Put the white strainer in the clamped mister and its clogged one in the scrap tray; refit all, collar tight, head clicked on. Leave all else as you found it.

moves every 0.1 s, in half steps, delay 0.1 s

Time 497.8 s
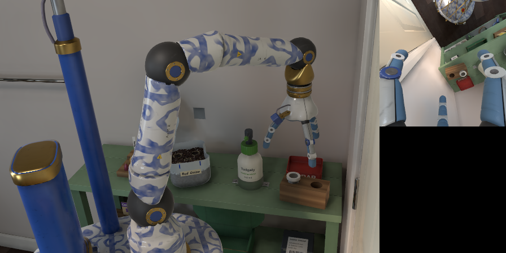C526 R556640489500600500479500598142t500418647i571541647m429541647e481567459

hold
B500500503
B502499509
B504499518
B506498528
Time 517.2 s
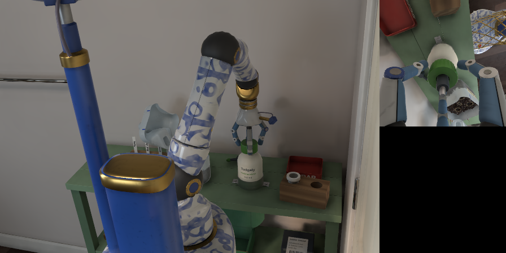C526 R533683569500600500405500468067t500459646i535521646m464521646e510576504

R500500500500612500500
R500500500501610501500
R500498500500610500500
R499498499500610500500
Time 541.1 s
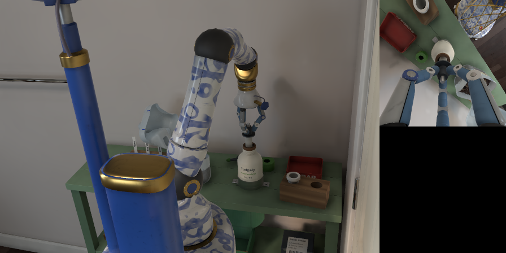C526 R532662569500600500400500499017t500484646i514509646m486508646e505571496

R538452470
R565486451
R580514440
R580530437499500499500
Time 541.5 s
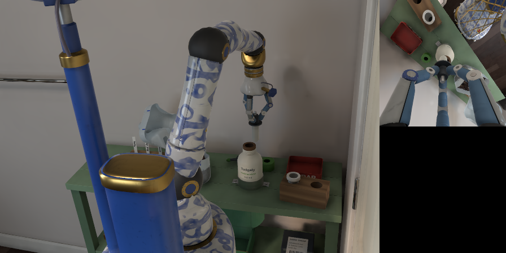C526 R540654563500600500400500499017t500484646i514509646m486508646e504570493

R577536440
R576540442
R567550448
R552558458
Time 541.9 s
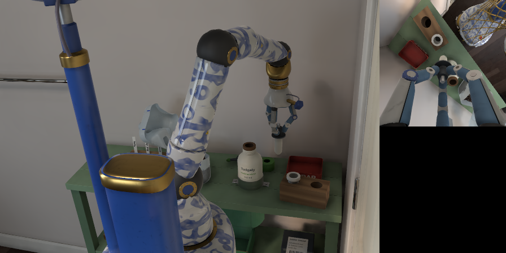C526 R557661550500600500400500499017t500484646i514509646m486508646e509571490

R532556475
R515542489
R503522497
hold
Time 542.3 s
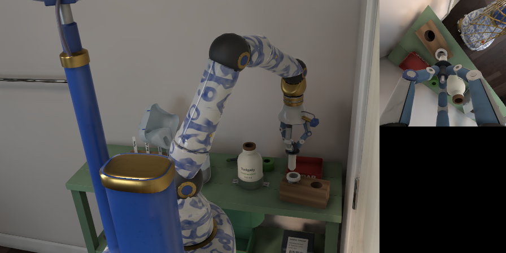C526 R565672544500600500400500499017t500484646i514509646m486508646e515574490

R500500500
R500500500
R500502500
R503512506
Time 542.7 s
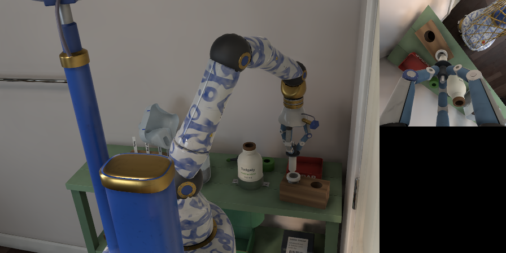C526 R565673544500600500400500499017t500484646i514509646m486508646e515574490

R507526510
R507536507
R503540503
R499548499
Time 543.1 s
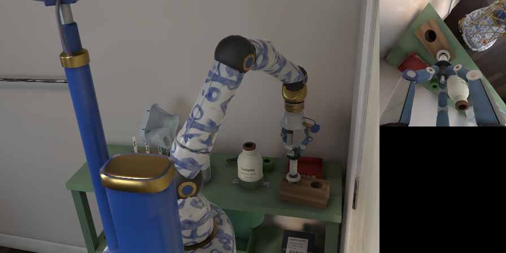C526 R566678545500600500400500499017t500484646i514509646m486508646e519576491

R497556497
R497554497
R499544499
R499534499
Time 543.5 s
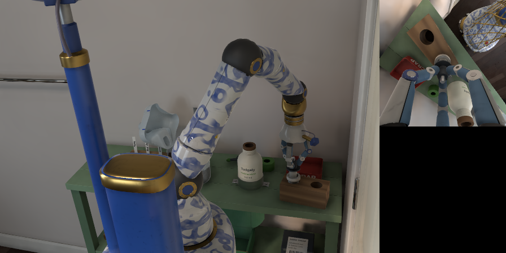C526 R565690545500600500400500499017t500484646i514509646m486508646e523579494

R499526499
R500512500
hold
hold
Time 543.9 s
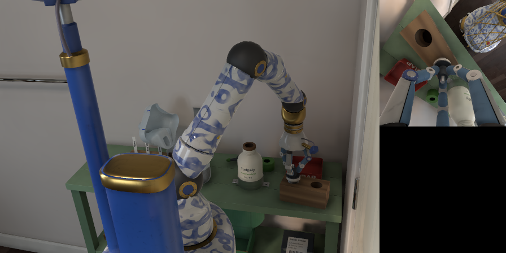C526 R565695545500600500400500499017t500484646i514509646m486508646e525581495

Rt500508496i490495495m510494495
Rt500503499i497498499m504498499
Rt500499500i501500500m499500500
R500498500t500499500i501500500m499501500
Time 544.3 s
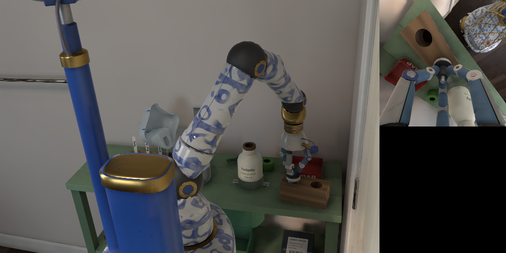C526 R565695545500600500400500499018t500483646i515509646m485509646e525581495

R500496500t500498500i501501500m498501500
R500492500t500498500i502501500
R500474500t500494500i505503500m495503500
R499454501t500489500i510505500m491505500
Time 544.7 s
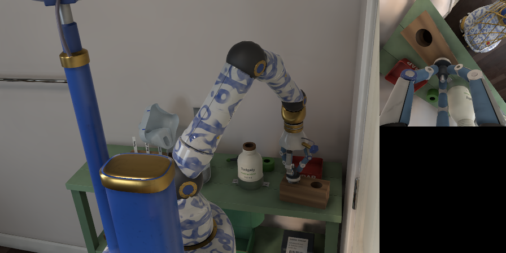C526 R565694545500600500400500499022t500481646i516510646m483510647e525581495

R490430507t500485500i514508500m486508500
R478416515t500485500i514508500m486508500
R455426532
R433446549t500495500
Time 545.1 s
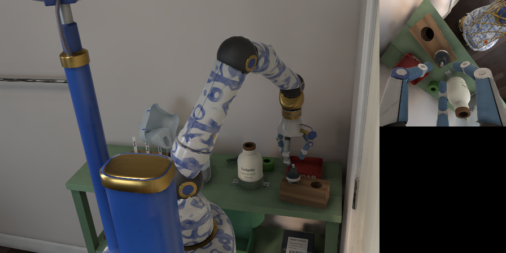C526 R563681546501600500400501499052t500466647i529517646m471517647e518576492

R419464561t500498500
R415476563
R413484564
R416494561
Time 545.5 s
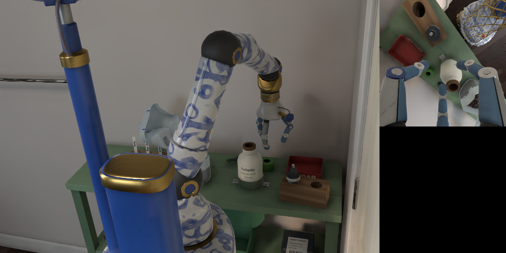C526 R547672558501600500400501499063t500460647i534520646m466520647e510572495

R434522548
R457552531
R481558515
R493546505
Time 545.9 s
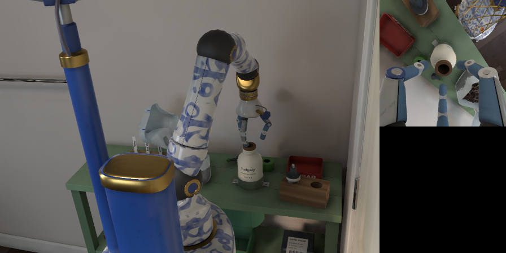C526 R533676568501600499400501499063t500460647i534520646m466520647e509574501

R499526499
hold
hold
hold
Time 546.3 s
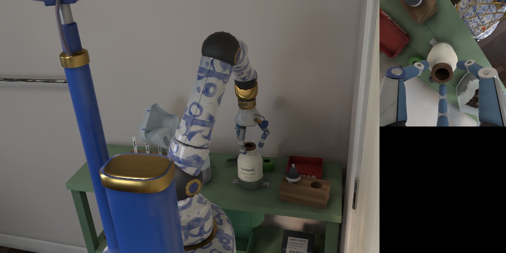C526 R532683569500600500400500499063t500460647i534520646m466520647e511576504

hold
Rt500503500i498499500m502499500
Rt500508500i493496500m507496500
Rt500512500i490494500m510494500
Rt500512500i490494500m510494500
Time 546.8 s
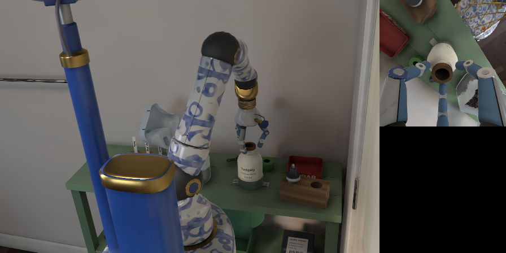C526 R532683569500600500400500499054t500466647i530518646m470518647e511576504

Rt500502500i499499500m502499500
Rt500504498i494497498m506496498
Rt500508497i490494496m511494496
Rt500510497i488493496m513493495
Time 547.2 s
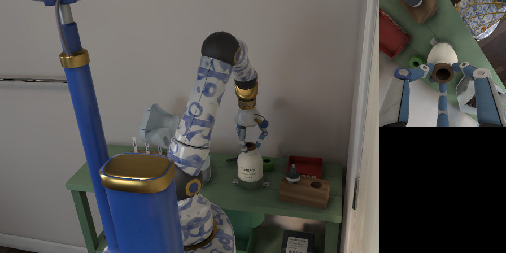C526 R532683569500600500400500499040t500472646i525514646m475514646e511576504

R500496500t500509497
R500478500i489494496m511493495
R500456500
R500436500
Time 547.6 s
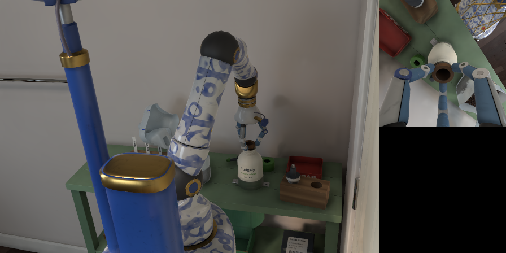C526 R532679569500600500400500499039t500473646i524514646m476514646e510575503

R500424500
R504416501
R514418502
R546438510e518506498
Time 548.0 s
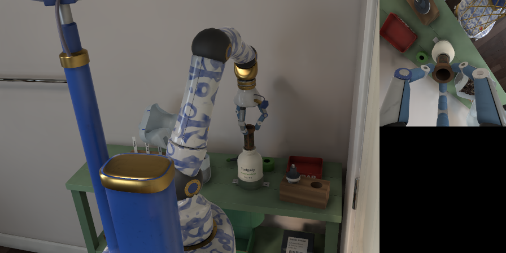C526 R533663569500600500400500499039t500473646i524514646m476514646e505572498

R580464517
R601494520
R603516521
R600530522
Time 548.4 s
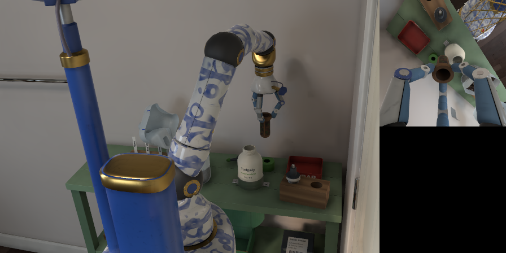C526 R552657573500600500400500499039t500473646i524514646m476514646e516578502

R600540522
R596550520
R590560518
R580572517
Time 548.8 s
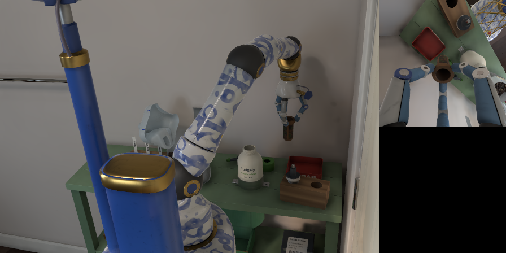C526 R570666577499600499400499499039t500473646i524514646m476514646e526587508

R567582516
R547590511
R529592507
R513576504
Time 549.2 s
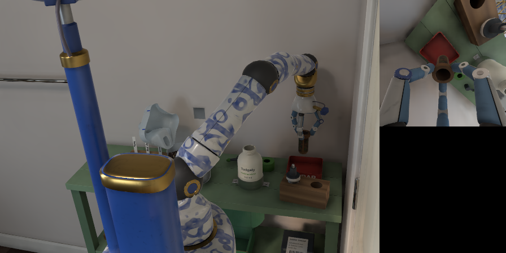C526 R583686579499600499400499499039t500473646i524514646m476514646e537603516

R504554501
R500528500
hold
hold
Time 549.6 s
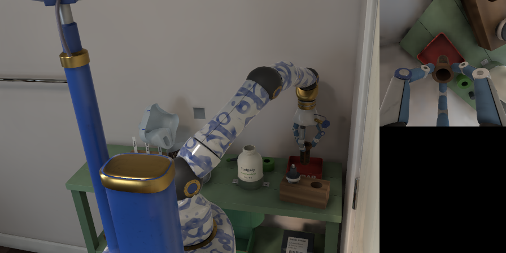C526 R584693580500600500400500499039t500473646i524514646m476514646e539605516

hold
hold
R500514500
R499528499
R500534500
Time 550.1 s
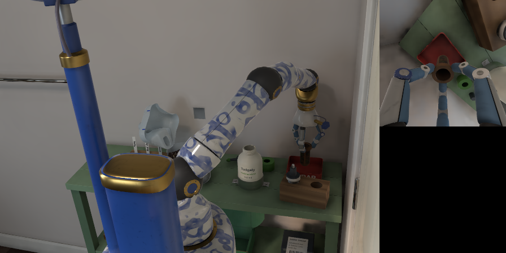C526 R584696579500600500400500499039t500473646i524514646m476514646e539606517

R500530500
R499526499
R500520500
R500510500
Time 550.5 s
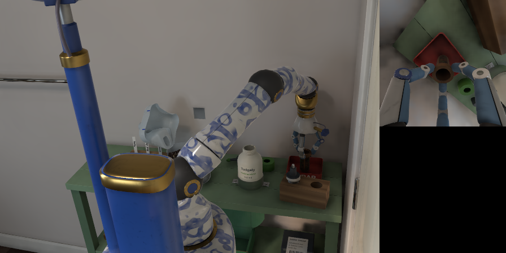C526 R584701579500600500400500499039t500473646i524514646m476514646e540608517

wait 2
Rt500504499i494497498m505497498
Rt500501500i499500500m501500500
Rt500499500i501500500m499500500
R500498500t500498500i502501500m499501500
Rt500498500i502501500m498501500
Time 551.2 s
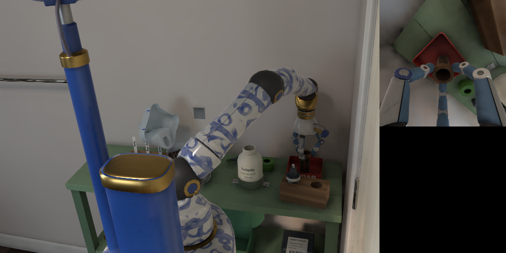C526 R584702579500600500400500499042t500472646i525515646m475515646e540609517

R500492500t500497500i502501500m498501500
R500474500t500492500i507504500m493504500
R498454496t500490500i508504500m492504500
R488434478i506504500
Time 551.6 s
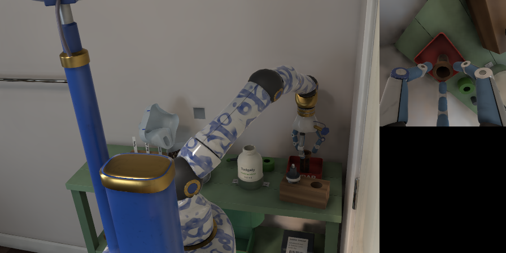C526 R584698579500600500400500499053t500466647i530517646m471517646e540608517

R477426457
R466436433
R457452417m499501500
R454460408
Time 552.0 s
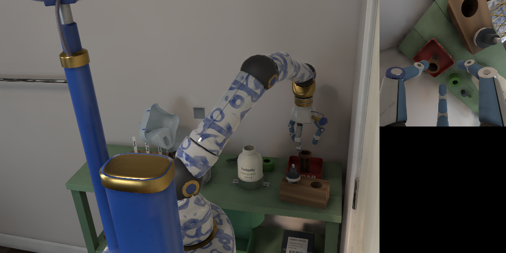C526 R577683566501600500400501499063t500460647i534520646m466520646e532590505

R452466407
R453482410
R457500417
R472520444
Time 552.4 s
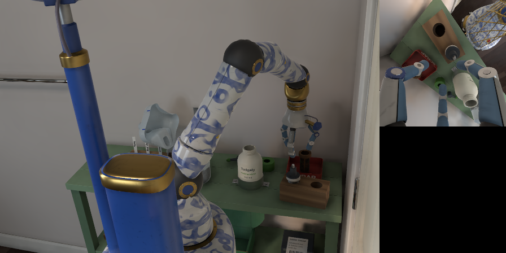C526 R568679550501600501400501499064t500460647i534520646m465520646e523579494

R486532474
R495524493
hold
hold
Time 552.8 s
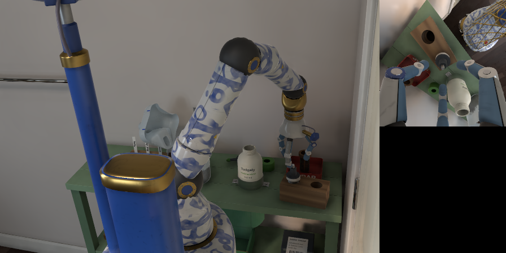C526 R565684544500600500400500499064t500460646i534520646m465520646e521577491

R500500500
R500504500
R500520500
R500540500
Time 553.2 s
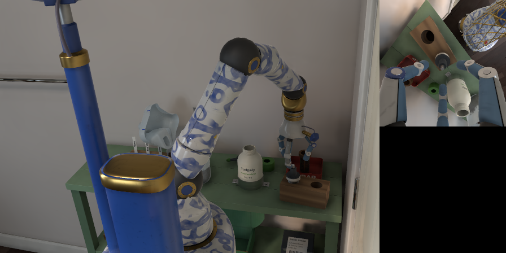C526 R565684544500600500400500499064t500460646i534520646m465520646e521577491

R501558499
R501564499
R500556500
R500544500
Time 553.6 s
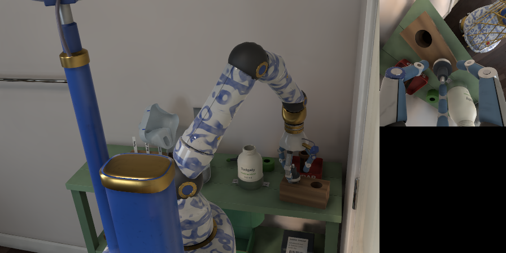C526 R565697544500600500400500499064t500460647i534520646m465520646e526581494

R499524499
R499508499
hold
hold
Rt500505500i496497500m505497500
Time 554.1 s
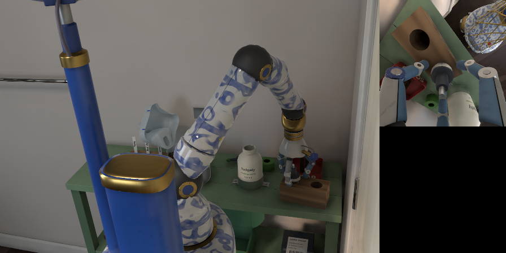C526 R565701544500600500400500499064t500460646i534520646m465520646e529584496

Rt500511500i491494500m509494500
Rt500512500i490494500m510494500
Rt500511500i490494500m510494500
Rt500503499i497498499m504498499
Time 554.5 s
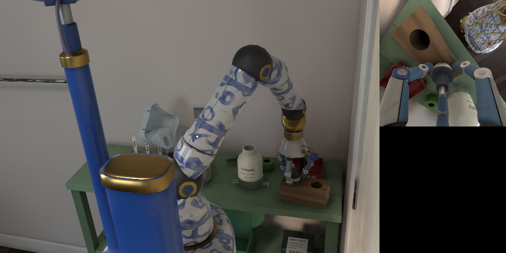C526 R565701544500600500400500499043t500471647i526515647m474515647e529583496

Rt500505498i492496497m508496497
Rt500510496i487493494m513492494
Rt500511496i486493494m514492494
R500488500
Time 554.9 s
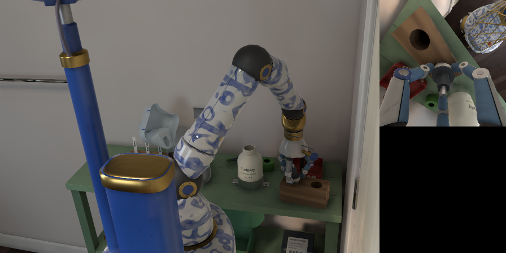C526 R565701544500600500400500499039t500473646i524513646m476514646e529583496

R500468500
R500446500
R500430500
R496420502
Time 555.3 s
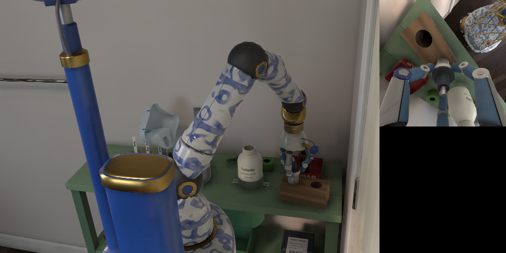C526 R565693544500600500400500499039t500473646i524514646m476514646e526581494

R490414507
R475416518
R455422534
R438432546
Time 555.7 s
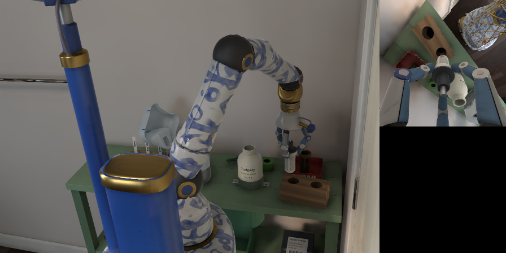C526 R562675547501600500400501499039t500473646i524514646m476514646e517575491

R430442552
R427446555
R426448557
R424458555m513491494
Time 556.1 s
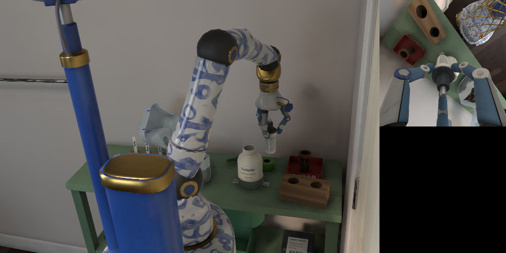C526 R544661560501600500400501499039t500473646i524514646m476514646e506571493

R429474554
R444498543500500503500
R466520525e510506512
R486526509e514506505
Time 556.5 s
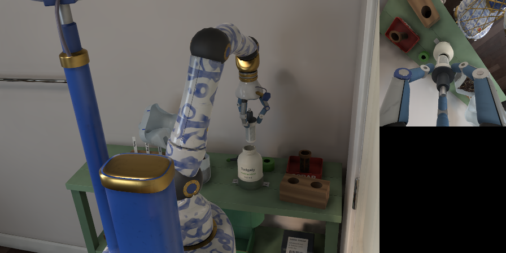C526 R533659568500600499400500499039t500473646i524514646m476514646e504571496

R499514501
R500504500
hold
hold
R503514500
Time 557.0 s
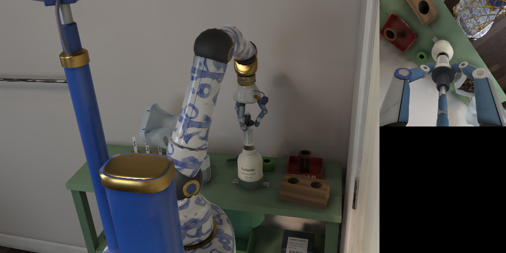C526 R532662569500600500400500499039t500473646i524514646m476514646e506572497

R501528501
R501538501
R500542500
R500548500
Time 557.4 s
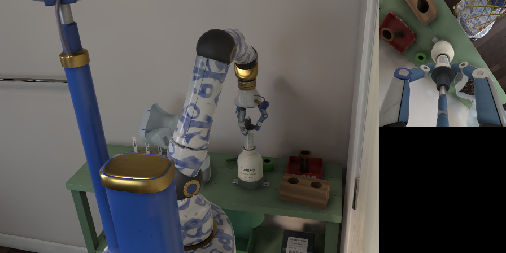C526 R532667569500600500400500499039t500473646i524514646m476514646e508573498

R500554500
R500550500
R500540500
R499530499
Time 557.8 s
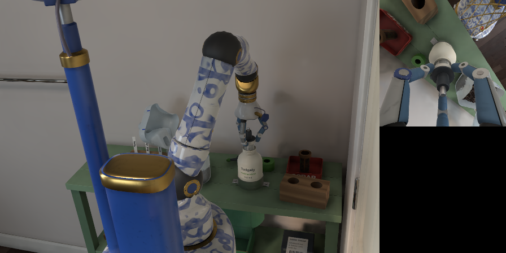C526 R532679569499600499400499499039t500473646i524514646m476514646e512576502

R499522499
R500512500
hold
hold
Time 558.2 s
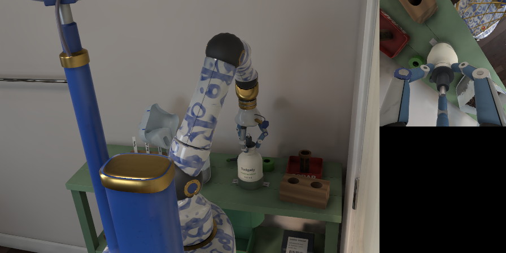C526 R532683569500600500400499499039t500473646i524514646m476514646e513577503

Rt500508497i491494496m510494496
Rt500503499i497498499m503498499
R500498500t500499500i500501500m499500500
Rt500499500i501501500m499500500
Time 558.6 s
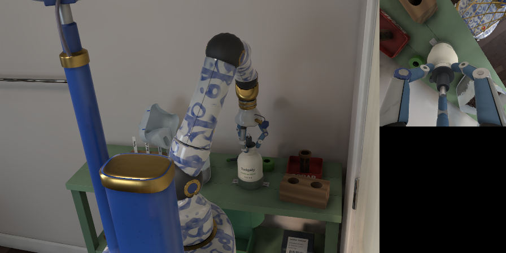C526 R532683569500600500400500499040t500472646i525514646m475514646e513577503

R500496500t500498500i501501500m499501500
R500492500t500498500i502501500m498501500
R500478500t500494500i505503500m495503500
R500460500t500489500i510506500m490506500
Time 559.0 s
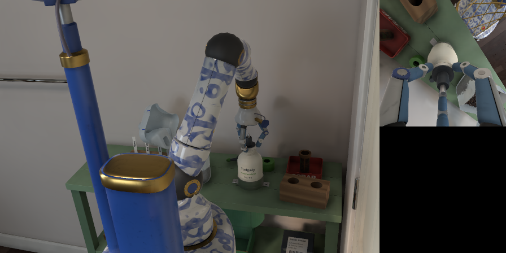C526 R532682569500600500400500499045t500469646i526515646m473515646e513576502

R500438500t500487500i511506500m490506500
R501426501500498500500
R513428518500490500500
R531442537500482500500m498501500
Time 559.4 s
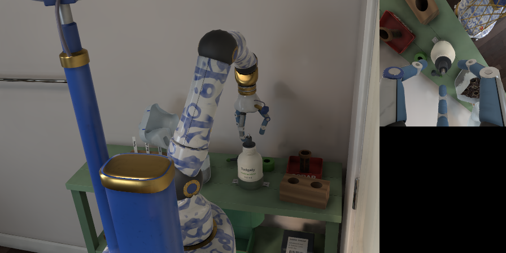C526 R533666570500600500400500496071t500456646i537521646m463521646e509573499

R548474558500478500500
R556506569500478500500
R558532573500478500500
R554550569500476500500
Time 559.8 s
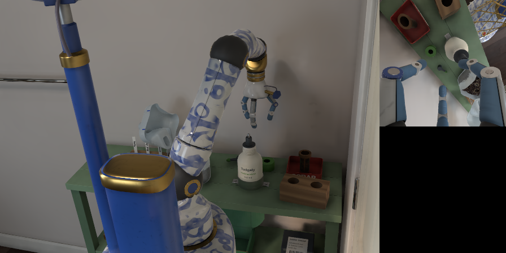C526 R543664582499600500402499482072t500456646i538522646m462522646e516579505

R540570551501476499500
R527588533501476499500
R515596516501478499500
R505600507501480499500
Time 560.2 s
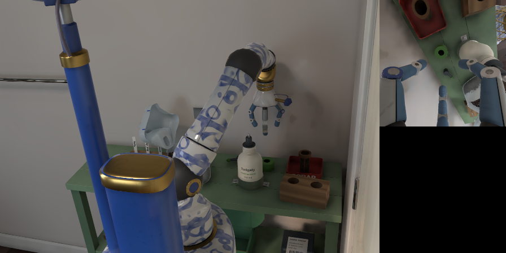C526 R551682591499600499407499464072t500456646i538522646m462522646e527594518

R499598501501480499500
R497588500501482499500
R500566500501488499500
R501546499501492499500
